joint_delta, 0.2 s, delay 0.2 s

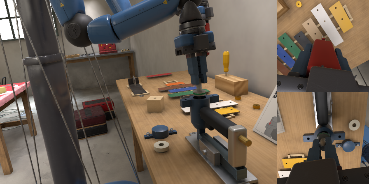R joints -2 9 98 -8 -102 62, 505 -234 191, 8 -13 -99, -88 -47 -1, 13. L joints -16 20 99 1 -112 -8, 543 83 278, 11 -5 -99, -41 -91 0, 46. Torso joints 845. Base. Camera 483 -848 328, -23 94 -25, 97 21 -11

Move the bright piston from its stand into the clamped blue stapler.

R500492452502557507487 L500500502500498500490 B500500500
